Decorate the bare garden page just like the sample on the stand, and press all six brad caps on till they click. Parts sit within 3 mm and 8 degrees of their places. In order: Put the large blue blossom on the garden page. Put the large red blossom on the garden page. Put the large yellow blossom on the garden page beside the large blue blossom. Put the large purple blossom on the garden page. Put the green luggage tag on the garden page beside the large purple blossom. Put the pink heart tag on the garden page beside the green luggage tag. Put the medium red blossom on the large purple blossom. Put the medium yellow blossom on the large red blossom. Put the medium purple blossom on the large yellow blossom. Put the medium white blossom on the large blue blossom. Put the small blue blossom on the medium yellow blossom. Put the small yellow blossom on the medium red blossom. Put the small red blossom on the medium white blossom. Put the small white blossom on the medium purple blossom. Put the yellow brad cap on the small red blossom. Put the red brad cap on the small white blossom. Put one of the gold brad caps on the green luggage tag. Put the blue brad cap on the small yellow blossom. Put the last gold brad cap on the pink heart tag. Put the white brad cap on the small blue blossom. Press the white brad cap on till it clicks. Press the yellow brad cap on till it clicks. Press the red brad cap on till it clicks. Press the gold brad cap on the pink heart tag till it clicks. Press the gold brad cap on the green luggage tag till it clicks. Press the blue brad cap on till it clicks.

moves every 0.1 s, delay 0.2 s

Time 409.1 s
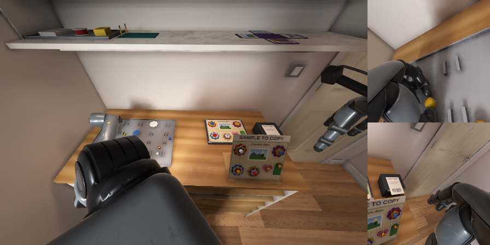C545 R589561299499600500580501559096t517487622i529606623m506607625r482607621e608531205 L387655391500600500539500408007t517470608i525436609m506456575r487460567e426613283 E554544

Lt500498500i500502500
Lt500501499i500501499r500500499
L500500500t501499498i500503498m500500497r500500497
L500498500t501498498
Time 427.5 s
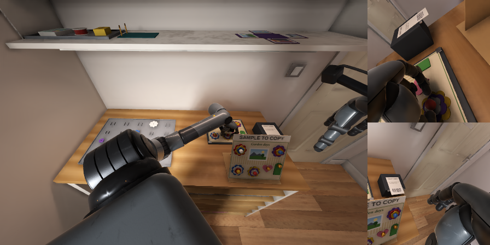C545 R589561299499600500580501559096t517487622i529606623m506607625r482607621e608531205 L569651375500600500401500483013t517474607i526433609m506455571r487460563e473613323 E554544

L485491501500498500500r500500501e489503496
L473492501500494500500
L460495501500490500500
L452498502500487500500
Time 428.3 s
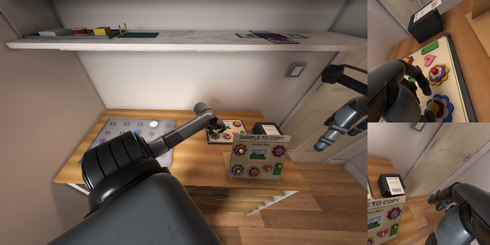C545 R589561299499600500580501559096t517487622i529606623m506607625r482607621e609531205 L547647376501600501406501465013t517474607i526433609m506456575r487460567e455616314 E554544

L447500502500485501500
L448501501500486500500e476500470
L448501501500486500500
L448500501500485501500
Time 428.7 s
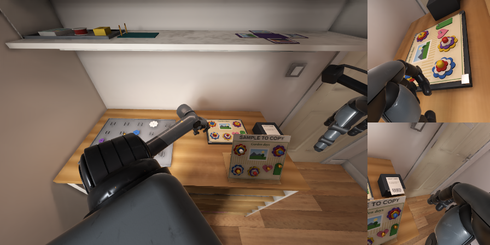C545 R589561299499600500580501559096t517487622i529606623m506607625r482607621e608531205 L524646376500600500416500445013t517474607i526433609m506456575r487460567e440616303 E554544

L448500501500485501500
L448501501500486501500
L448501501500486501500
L448500501500486501500
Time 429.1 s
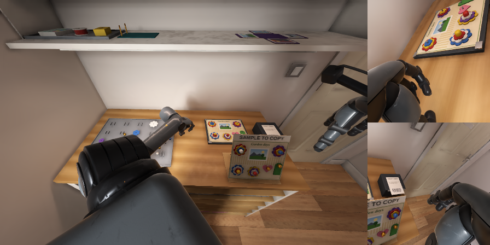C545 R589561299499600500580501559096t517487622i529606623m506607625r482607621e608531205 L502647377501600501430501428013t517474607i526433609m506456575r487460567e431615290 E554544

L448500501499485500500
L449500501499485500500
L448500501500486501500
L448500500500486501500
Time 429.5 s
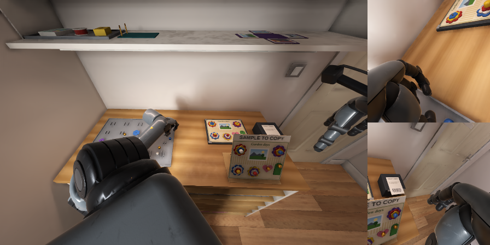C545 R589561299499600500580501559096t517487622i529606623m506607625r482607621e608531205 L479647378501600500448500415013t517474607i526433609m506456575r487460567e425613278 E554544

L448500500500486501500
L447500500500485501500
L448500501500485500500
L449500501500486500500
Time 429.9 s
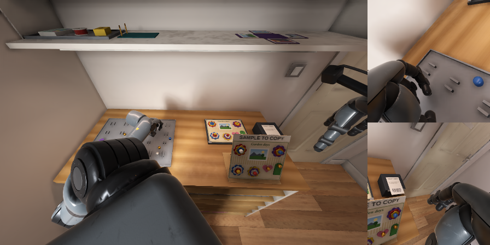C545 R589561299499600500580501559096t517487622i529606623m506607625r482607621e608531205 L456647378500600500467500406013t517474607i526433609m506456575r487460567e422610270 E554544

L449500500500486501500
L448500500500485501500
L448500500500485501500
L450501500500486501500
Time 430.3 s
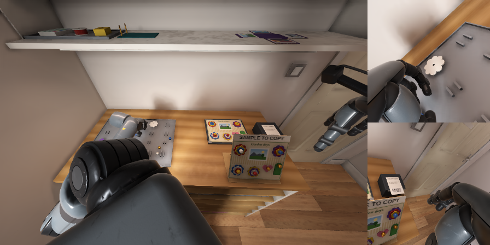C545 R589561299499600500580501559096t517487622i529606623m506607625r482607621e608531205 L434647379501600500489500401013t517474607i526433609m506456575r487460567e420608265 E554544

L451502501500486500500
L457505501500488500500
L468509500500491501500
L480508500500494501500
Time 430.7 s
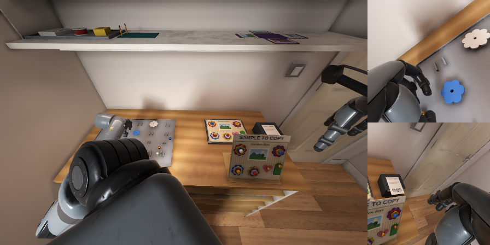C545 R589561299499600500580501559096t517487622i529606623m506607625r482607621e608531205 L411647380501600500511500401013t517474607i526433609m506456575r487460567e419607265 E554544

L492503500
hold
hold
hold
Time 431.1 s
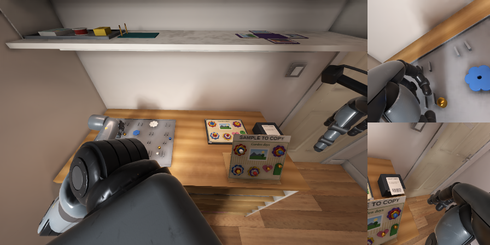C545 R589561299499600500580501559096t517487622i529606623m506607625r482607621e609531205 L401650380501600500520499402013t517474607i526433609m506456575r487460567e419607267 E554544

L504506502
L507512503
L506513503
L504512501
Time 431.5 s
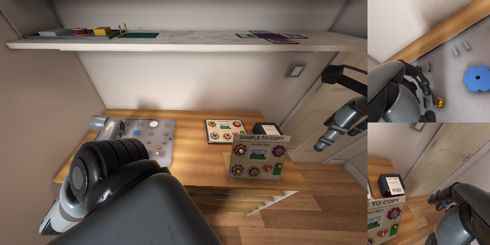C545 R589561299499600500580501559096t517487622i529606623m506607625r482607621e609531205 L402652380500600500520500402013t517474607i526433609m506456575r487460567e419607267 E554544

L502509500
L500506500
L500504500
L500503499500501500500
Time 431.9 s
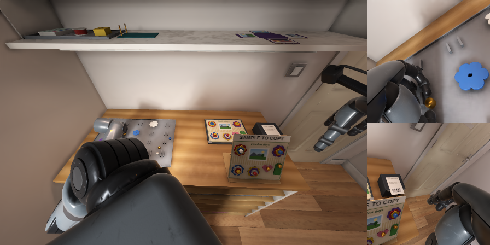C545 R589561299499600500580501559096t517487622i529606623m506607625r482607621e608531205 L404656381500600500520500402012t517474607i526434609m506456575r487460567e421609268 E554544

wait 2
L500502499t500498501i500502501
Lt500496501i500504501
L500501500t500496500
Lt500496500i500505500
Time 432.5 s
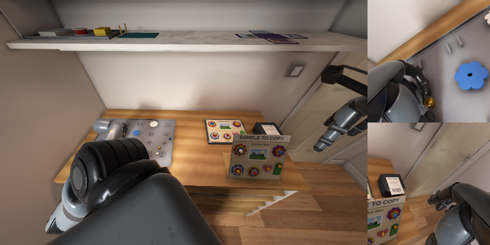C545 R589561299499600500580501559096t517487622i529606623m506607625r482607621e608531206 L404656381500600501519501402012t517474607i526434609m506456575r487460567e421609268 E554544

L500502499i500505500
Li500505500
Lt500498500i500505500
Lt500502500i500501500
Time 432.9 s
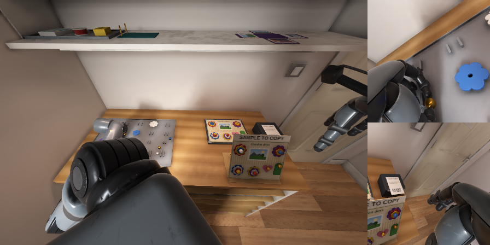C545 R589561299499600500580501559096t517487622i529606623m506607625r482607621e608531205 L404656381500600501519500402005t517469608i525438609m506456575r487460567e421609267 E554544

L499499499t500500499i500502499m500500499r500500499
L500495499t501498498i500504497m500500497r500500497
L504487500
L510480501500502500500t501495499i500504499m500500497r500500497
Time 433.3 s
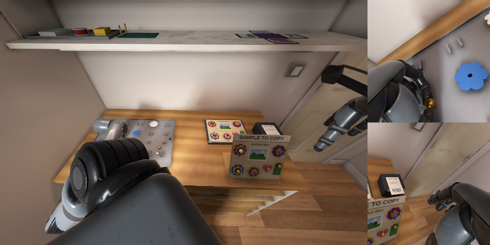C545 R589561299499600500580501559096t517487622i529606623m506607625r482607621e608531205 L404656381500600500519500402005t517470608i525440609m506456574r487460567e421609267 E554544

L524479501500505500500m500500497r500500497
L538483502500507500500t500496499m500500497r500500497
L547490502500508500500t500495499i499505498m500500497r500500497
L551496502500509500500m500500497r500500497
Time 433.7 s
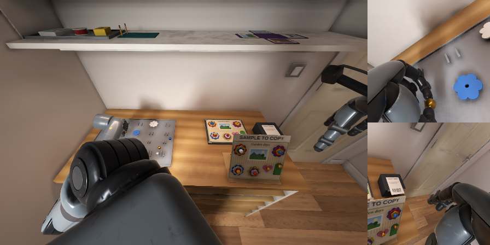C545 R589561299499600500580501559096t517487622i529606623m506607625r482607621e609531205 L409649381500600500516500401003t518469607i525442609m506456570r487460563e420608267 E554544

L553499502500510500500
L554500503499510499500m500500497r500499498
L554500503499509499500
L553500502500509500500
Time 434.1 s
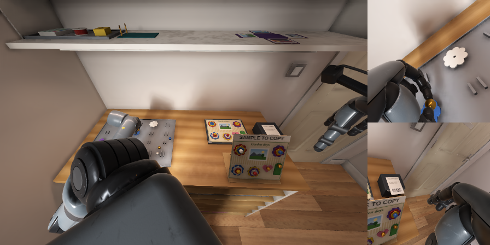C545 R589561299499600500580501559096t517487622i529606623m506607625r482607621e608531205 L431646382500600501502501400002t516468608i525442609m506456567r487460559e423611268 E554544

L555500502500510500500m500499498r500499499
L554501502500510499500
L554500502500509499500
L554500502500509500500t502495498r500499499
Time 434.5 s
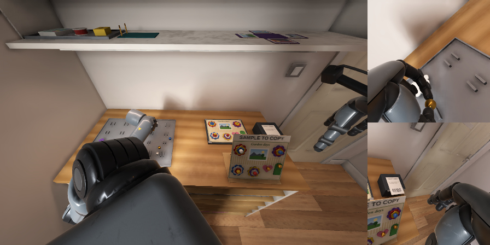C545 R589561299499600500580501559096t517487622i529606623m506607625r482607621e608531205 L455646382499600500488500401002t516468608i525442609m506456564r487459558e427614273 E554544

L553500502500509500500
L554500502500510499500
L554500502500510499500
L553500502500509499500
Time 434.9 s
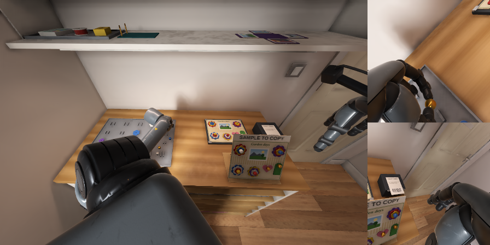C545 R589561299499600500580501559096t517487622i529606623m506607625r482607621e608531205 L478646383500600500475500403003t517468608i525442609m506455563r486458556e433618280 E554544

L554500502500509499500
L554500502500510500500
L554500501500510500500
L554500501500509499500
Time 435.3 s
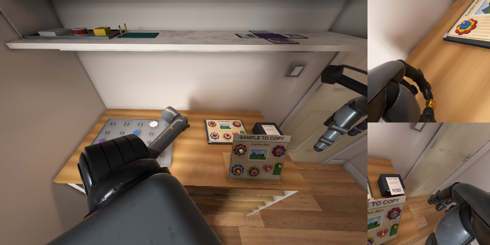C545 R589561299499600500580501559096t517487622i529606623m506607625r482607621e608531205 L502646384500600500461500408003t517468607i525442609m506455563r486457556e441621290 E554544

L554499501500509499500
L554499501500509500500
L554500501500510500500
L554500501500510499500
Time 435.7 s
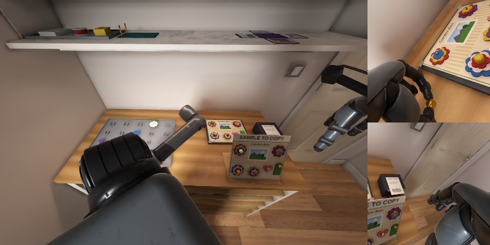C545 R589561299499600500580501559096t517487622i529606623m506607625r482607621e608531205 L525646384500600500448500414003t517468607i525442609m506455563r486457556e452622301 E554544

L554499501500509499500
L554499501500509499500
L554500500500510499500
L554500500501510499500
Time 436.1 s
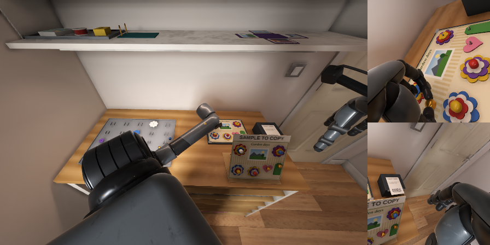C545 R589561299499600500580501559096t517487622i529606623m506607625r482607621e608531205 L549646385500600500437499423003t517468607i525442609m506455563r486457556e467620310 E554544

L554500500501509499500
L554501500500509499500
L551502500500509499500
L547503500500508499500
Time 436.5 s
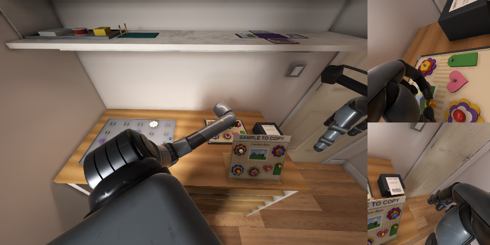C545 R589561299499600500580501559096t517487622i529606623m506607625r482607621e608531205 L573646386500600500426500432003t517468607i525442609m506455563r486457556e483615318 E554544

L537507499500507499500
L524510499501504499500
L511507500501502499500
hold
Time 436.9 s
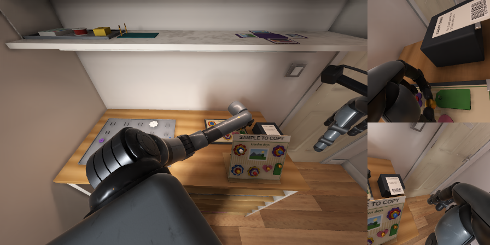C545 R589561299499600500580501559096t517487622i529606623m506607625r482607621e608531205 L592647386499600500419499442003t517468607i525442609m506455563r486457556e499607322 E554544

hold
hold
L501501499
L503503498
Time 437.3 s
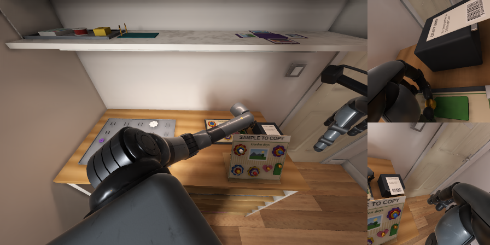C545 R589561299499600500580501559096t517487622i529606623m506607625r482607621e608531205 L595649386500600500418500443003t517468607i525442609m506455563r486457556e502606322 E554544

L503503499
L501502500
L499503500
L499505500
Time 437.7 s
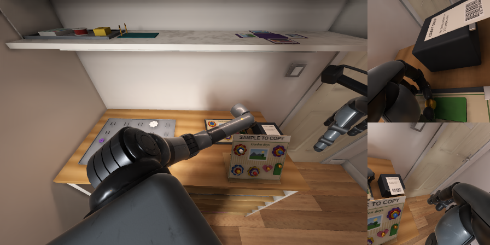C545 R589561299499600500580501559096t517487622i529606623m506607625r482607621e608531205 L596650386500600500418500443003t517468607i525442609m506455563r486457556e502606321 E554544

hold
L500501500
hold
hold
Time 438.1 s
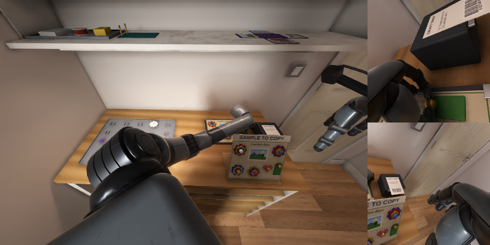C545 R589561299499600500580501559096t517487622i529606623m506607625r482607621e608531205 L596652386500600500418500443003t517468607i525442609m506455563r486457556e503606321 E554544

Lt501497499
Lt501499499i500501499
Lt500501500i500499500
Lt500501500i500498500
Lt500502500i500498500
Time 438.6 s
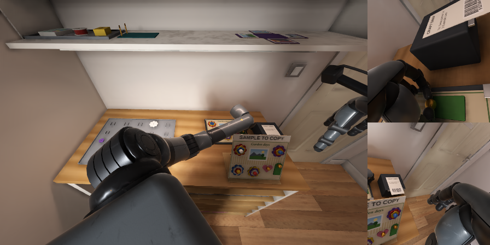C545 R589561299499600500580501559096t517487622i529606623m506607625r482607621e608531205 L596652386500600500418500443004t517469608i525442609m506455563r486457556e502606321 E554544

Lt500503500i500498500
Lt500506501i501494500m500500502r500501502
Lt500504500m500500506r500501505
Lt500502500m500502507r500502506
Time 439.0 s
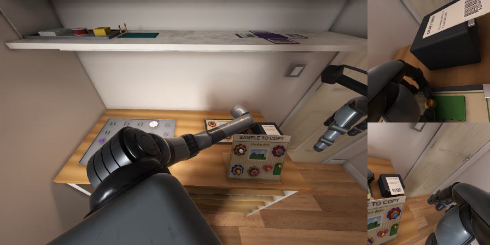C545 R589561299499600500580501559096t517487622i529606623m506607625r482607621e608531205 L596652386500600500418500443008t517472608i525439609m506455563r486457556e502606321 E554544

Lm500501507r500502506
L500499500m500500506r500501505
L500497500r500500504
L499493500
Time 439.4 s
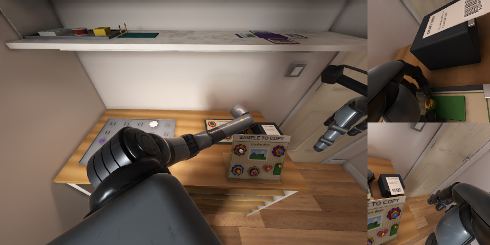C545 R589561299499600500580501559096t517487622i529606623m506607625r482607621e608531205 L596652386500600500418500443012t517474608i526434609m506457571r487460563e502606321 E554544

L491490499500498500500m500500501
L481489498500496500500
L468492497500493500500
L458495496499490500500
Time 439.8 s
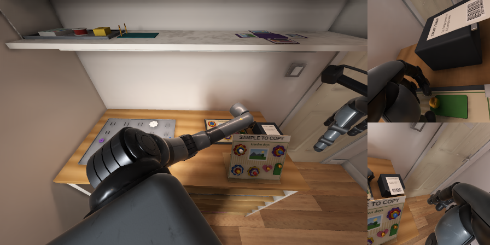C545 R589561299499600500580501559096t517487622i529606623m506607625r482607621e608531205 L593649386500600501419501442013t517474608i526434609m506456574r487460566e501607321 E554544

L451498495499487501500
L449499495500487501500
L448500495500487501500
L449501495499486501500
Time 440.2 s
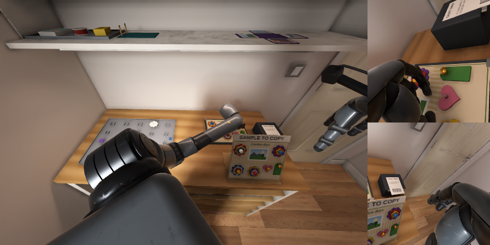C545 R589561299499600500580501559096t517487622i529606623m506607625r482607621e608531205 L575647383501600500429501429013t517474608i526434609m506456575r487460566e487615317 E554544

L448501494499486501500
L449500494500487501500
L449500494500486501500
L448501494500486501500
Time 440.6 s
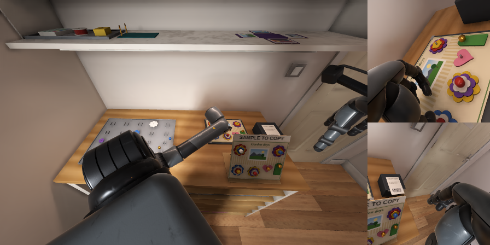C545 R589561299499600500580501559096t517487622i529606623m506607625r482607621e608531205 L553647381501600500445501417013t517474608i526434609m506456575r487460566e471622308 E554544

L448501494499486501500
L448501494499486501500
L449501494500487501500
L449500494500487501500
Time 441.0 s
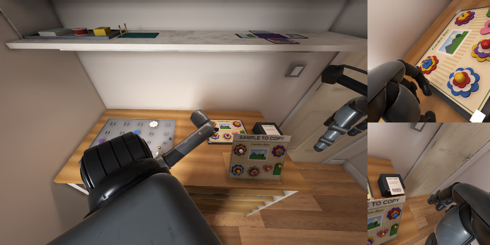C545 R589561299499600500580501559096t517487622i529606623m506607625r482607621e608531205 L530647378501600500463500407013t517474608i526434609m506456575r487460566e459624298 E554544

L449500494500486501500e477498476
L449501493500486501500e478496476
L449501493499487501500
L449500494499487500500
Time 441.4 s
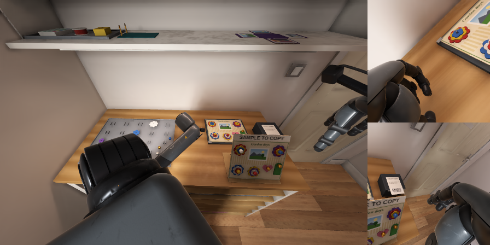C545 R589561299499600500580501559096t517487622i529606623m506607625r482607621e608531205 L508647376500600501483501401013t517474608i526434609m506456575r487460566e448624286 E554544

L451501494500487500500e483493476
L453503494500487501500e479490481
L462506495500490501500e478489486
L474508497500493501500e486492490
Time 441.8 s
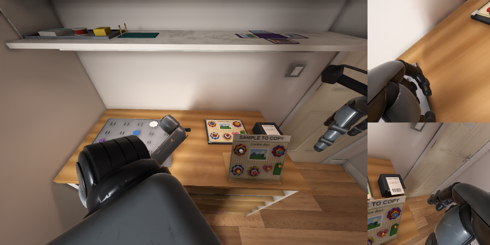C545 R589561299499600500580501559096t517487622i529606623m506607625r482607621e608531205 L486647373501600500502500400013t517474608i526434609m506456575r487460566e440622275 E554544

L486506499
hold
L500501500500500500500
L501500500
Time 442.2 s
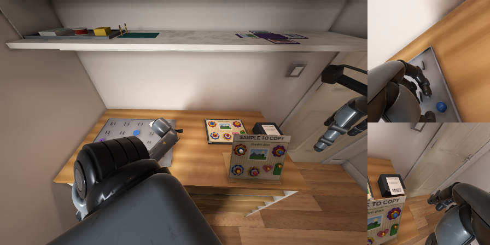C545 R589561299499600500580501559096t517487622i529606623m506607625r482607621e609531205 L477650372500600500511500401013t517474608i526434609m506456575r487460566e434618270 E554544

L501501499
L503506499
L504511498
L504512499
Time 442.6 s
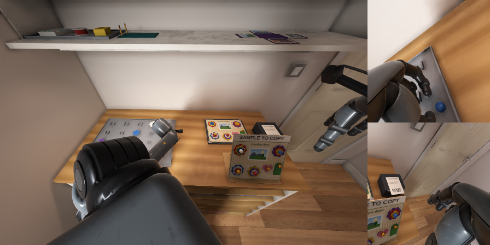C545 R589561299499600500580501559096t517487622i529606623m506607625r482607621e608531205 L477650372500600500511500401013t517474608i526434609m506456575r487460566e434618270 E554544

L502510499
L501508500e497498501
L500506500e493497503
Le495498502
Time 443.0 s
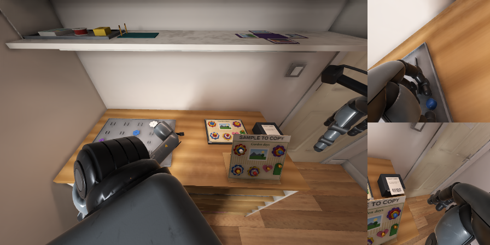C545 R589561299499600500580501559096t517487622i529606623m506607625r482607621e608531205 L478655371500600500511500401013t517474608i526434609m506456575r487460566e435619269 E554544

Lt500499500i500499500
Li500499500
hold
Lt501497500i500502500
Lt500495500i499504500
L499501500
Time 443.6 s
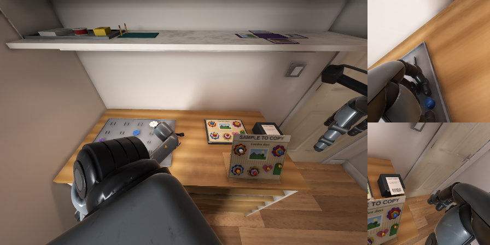C545 R589561299499600500580501559096t517487622i529606623m506607625r482607621e608531206 L478656371500600500511500401012t517474607i526434608m506456575r487460566e433618270 E554544

Li500504500
Li499504500
Lt500499500i499504500
Lt500498500i499504500
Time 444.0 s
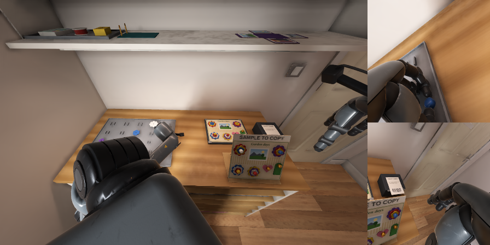C545 R589561299499600500580501559096t517487622i529606623m506607625r482607621e608531205 L478656371500600500511500401006t517469607i525438608m506456575r487460566e433618270 E554544

Lt500502500i500500501
L500500500t500500499i500501499m500500499r500500499
L500498500t501497498i500503498m500500497r500500497
L500494500t501497499
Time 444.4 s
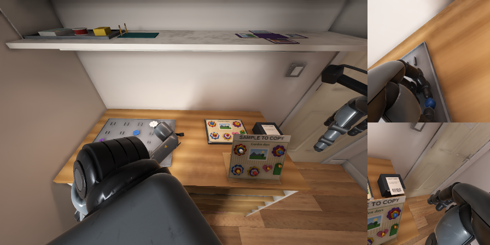C545 R589561299499600500580501559096t517487622i529606623m506607625r482607621e608531205 L478656371500600500511500401005t517470607i525440609m506456575r487460566e433618270 E554544

L502485501t501496499i500504499m500500497r500500497
L507478502500502500500m500500497r500500497
L520476506500505500500m500500497r500500497
L534478510500508500500t500496499m500500497r500500497
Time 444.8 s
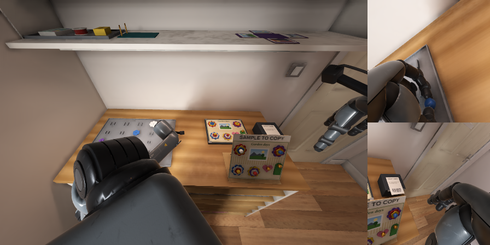C545 R589561299499600500580501559096t517487622i529606623m506607625r482607621e608531205 L479651371500600500511500401003t517469607i525441608m506456571r487460563e433618270 E554544

L544486513500509500500i499504499m500500497r500500497e514506535
L550494515500510500500m500500497e518506537
L552498515500510500500t501496499m500500497r500499498e523505535
L552500514500510499500e526504533
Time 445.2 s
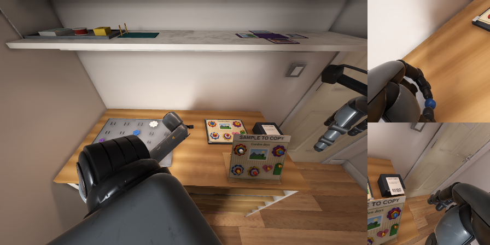C545 R589561299499600500580501559096t517487622i529606623m506607625r482607621e608531205 L494644376500600500499500400003t517468607i525442609m506456567r487460559e437620282 E554544

L552500514500510499500t501495499i499505498m500499498r500499499
L552500514500510499500
L552499514500510500500r500499499
L551500514500510500500
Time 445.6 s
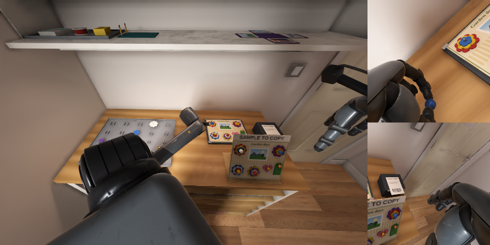C545 R589561299499600500580501559096t517487622i529606623m506607625r482607621e608531205 L517643382500600500484500401003t516468607i525442609m506455564r487458557e448622297 E554544

L551500514500510499500
L552500514500510499500
L552500513501510499500
L552500513501510499500
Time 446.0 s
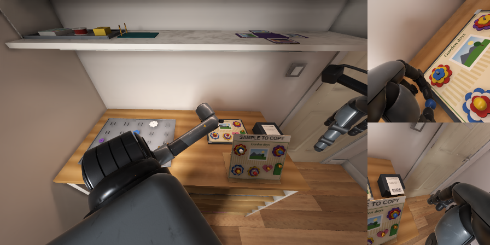C545 R589561299499600500580501559096t517487622i529606623m506607625r482607621e608531205 L540643389499600500470499405003t516468608i525442609m506455564r486458557e462620309 E554544

L552500513500510499500
L552500513500510499500
L552501513500510499500
L551501513501510499500
